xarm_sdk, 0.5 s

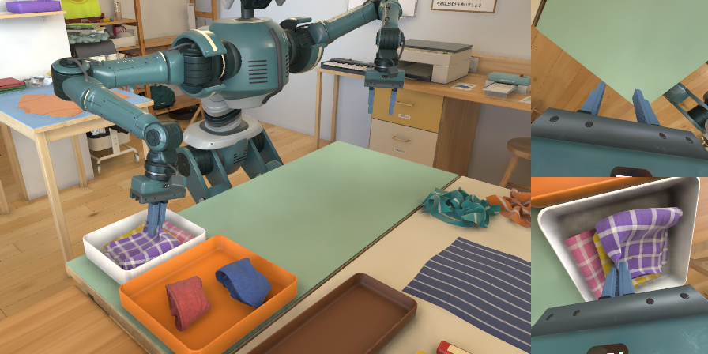R 270 -538 47, -1 -23 -97, -1 -97 23, 3. L 377 215 169, -1 0 -100, -87 -49 1, 49. Base. Camera 1028 -982 565, -62 66 -42, 73 69 -1
right.set_servo_cartesian([269.6, -537.7, 47.0, 166.6, 0.3, -0.6])
right.set_gripper_position(24)
left.set_servo_cartesian([376.6, 214.7, 169.3, 179.3, 0.1, -60.6])
left.set_gripper_position(382)
base.move(0.0, 0.0, 0.0)

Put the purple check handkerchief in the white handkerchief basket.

right.set_servo_cartesian([269.9, -534.2, 46.4, 168.3, 0.3, -0.6])
right.set_gripper_position(140)
base.move(0.1, -0.1, 0.0)
